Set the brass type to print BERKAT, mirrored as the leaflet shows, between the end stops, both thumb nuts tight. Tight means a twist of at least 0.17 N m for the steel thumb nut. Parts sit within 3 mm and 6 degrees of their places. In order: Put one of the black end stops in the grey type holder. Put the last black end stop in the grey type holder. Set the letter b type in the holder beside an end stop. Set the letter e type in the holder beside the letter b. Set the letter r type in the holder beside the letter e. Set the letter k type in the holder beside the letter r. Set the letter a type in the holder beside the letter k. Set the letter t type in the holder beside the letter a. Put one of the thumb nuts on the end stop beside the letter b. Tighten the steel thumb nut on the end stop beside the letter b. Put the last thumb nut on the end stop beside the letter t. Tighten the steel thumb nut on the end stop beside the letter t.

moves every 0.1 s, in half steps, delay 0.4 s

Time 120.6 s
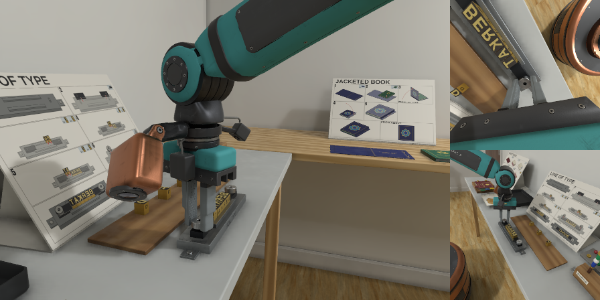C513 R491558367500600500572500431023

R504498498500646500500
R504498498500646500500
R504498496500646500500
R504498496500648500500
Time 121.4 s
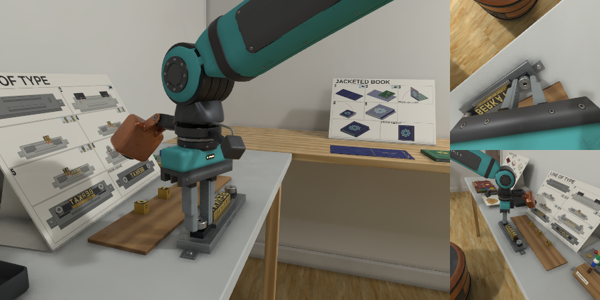C513 R491558367500600500429500430023

R502498496500646500500
R502498496498646500500
R502498496498646500500
R502498496498646500500
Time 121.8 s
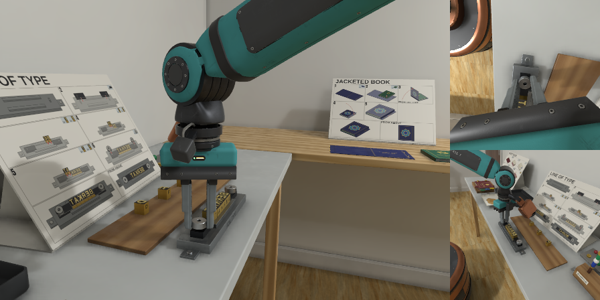C513 R492558367500600500400500503023

R500498496498646500500
R500498496500646500500
R500498496500648500500
R500498496498630500500
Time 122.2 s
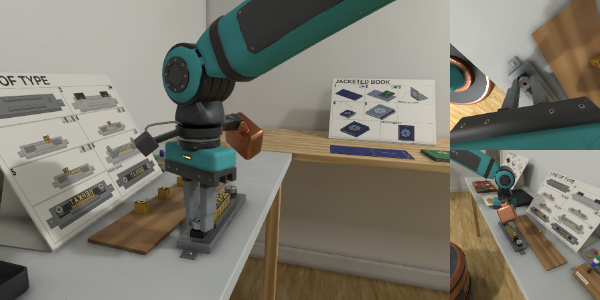C513 R492558367500600501433499574023

R500498498498590502500
hold
hold
R500498498500504500500
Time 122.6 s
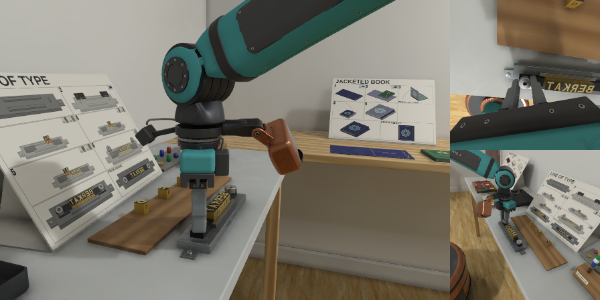C513 R492558367500600501507499600023

hold
hold
R500498498500500500510
R500498498500500500509
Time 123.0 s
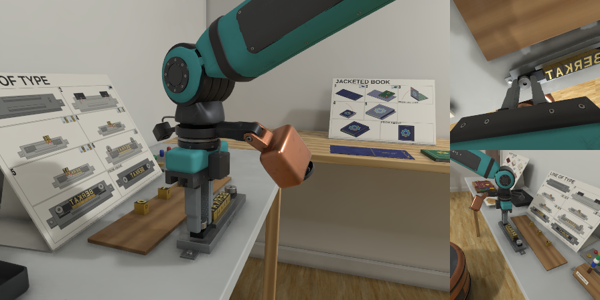C513 R492558367500600500544500590023

R502498498500496500500
R502498498500464500500
R500498498500420500500
R500498498500382500500
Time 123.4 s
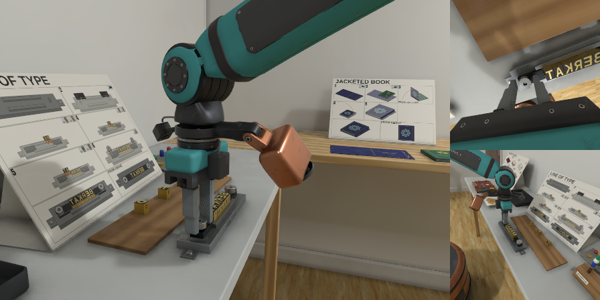C513 R492558367500600500545500589033

R500498498500362500500
R502498498500356500500
R502498500500354500500
R502496500500354500500
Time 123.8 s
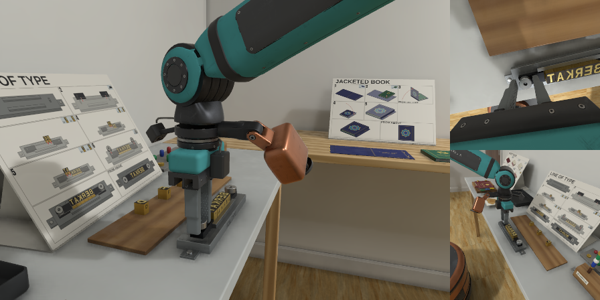C513 R492558367500600500523500597032

R502496500500354500500
R502496498500356502500
R502498498500356502500
R502498498500356502500
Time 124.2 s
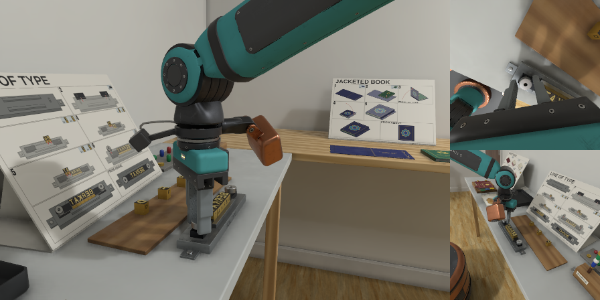C513 R492558367500600500447500585032

R502498498502354502500
R502498500502354502500
R502498500500354502500
R502496500500354500500
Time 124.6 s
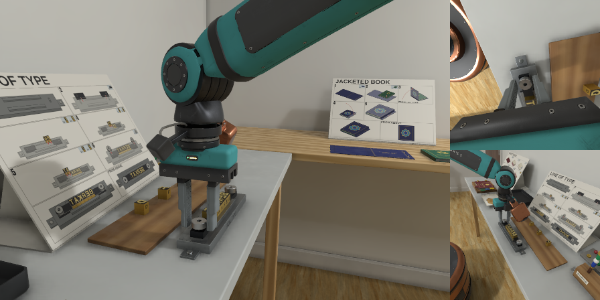C513 R492558367500600499402500521032

R500496498500354500500
R500496498500356500500
R502498498500356500500
R502498500500356500500
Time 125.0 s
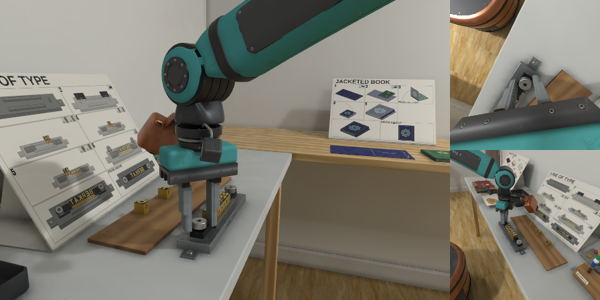C513 R492558367500600500418500443032

R502498500500354500500
R502498500498354500500
R502498498498354500500
R502498498498354500500
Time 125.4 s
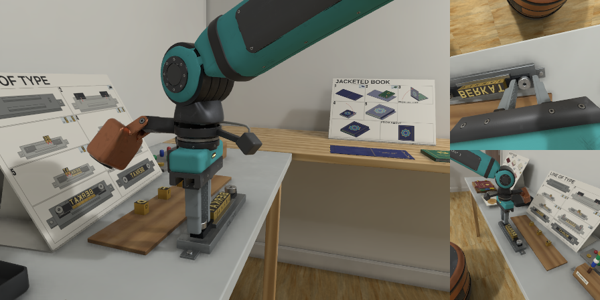C513 R492558367500600501483501401032

R502498498500354500500
R500496500500356500500
R500498500500356498500
R500498500500356498500
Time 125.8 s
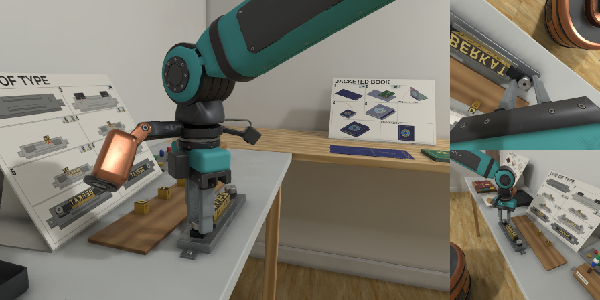C513 R492558367500600500560500420032

R502498498500378498500
R502496498500420500500
R502496498500462500468
hold
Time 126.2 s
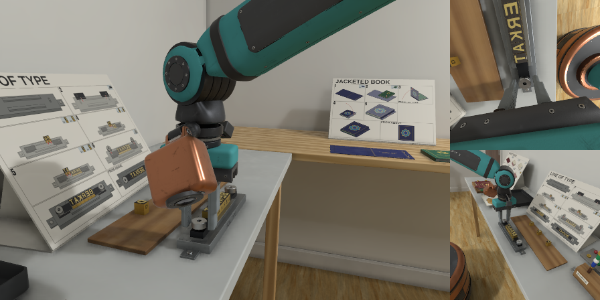C513 R492558367499600500599501487032

hold
hold
R502498500500526500500
R502498500500568500500
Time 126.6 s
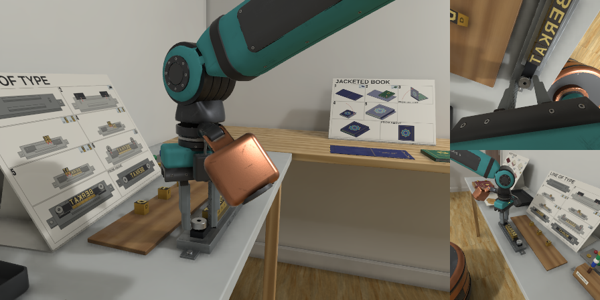C513 R492558367499600500595501532024

R502498500500610500500
R502498500500634500500
R502498500500642500500
R502498500500646500500
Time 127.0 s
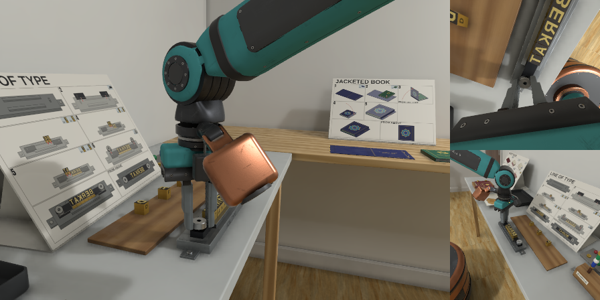C513 R492558367500600500596500527023

R502498500500646500500
R504498500500646500500
R504500498500646500500
R504500498500646500500
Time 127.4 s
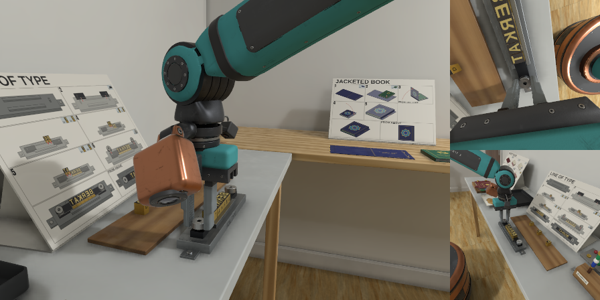C513 R491558367500600500591500458023

R504500498500648500500
R504500498500648500500
R504500498500648500500
R504500498500646500500
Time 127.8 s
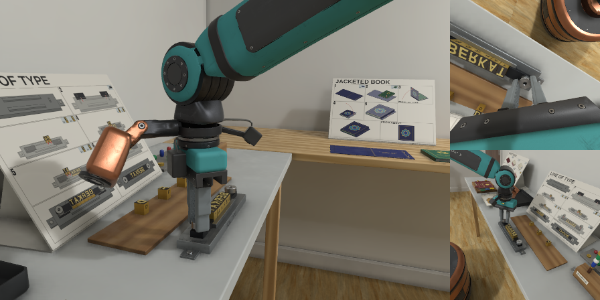C513 R491558367500600500533500406023

R504500498500646500500
R504500496500646500500
R504500496500646500500
R504500496498648500500
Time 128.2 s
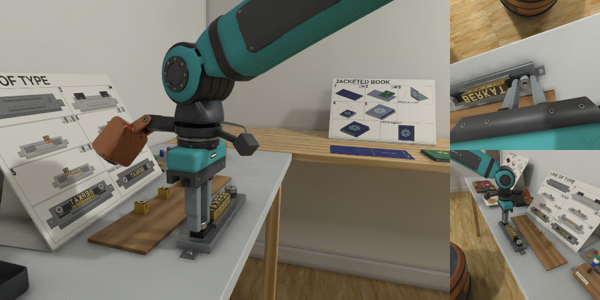C513 R491558367499600500454500411023

R504500496498648500500
R504500496498648498500
R502500496498646498500
R502500496498646498500
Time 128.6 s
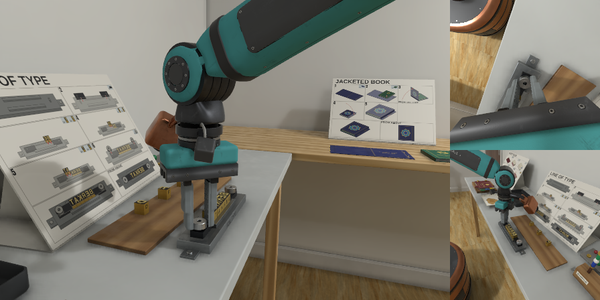C513 R492558367499600501404499471023

R502500496498646498500
R502500496498646500500
R502500496498646500500
R502500496498646500500
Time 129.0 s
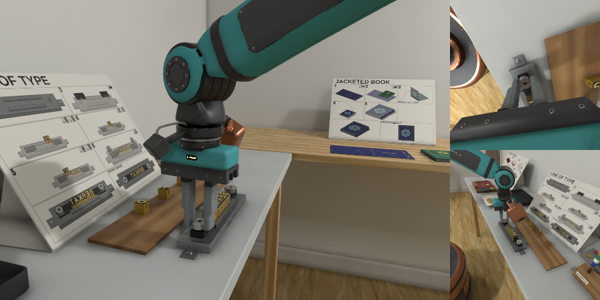C513 R492558367499600501413499549023

R500500496498646500500
R500500496498634500500
R500500498498594500500
hold
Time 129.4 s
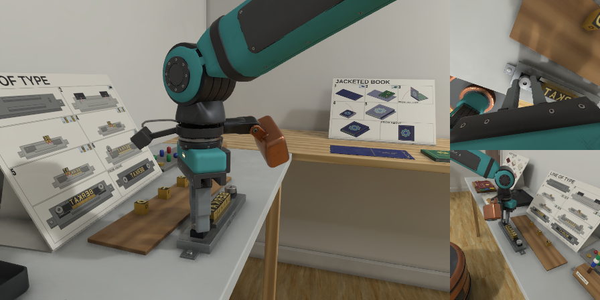C513 R492558367499600501475499597023

hold
hold
hold
R500500498500500500510
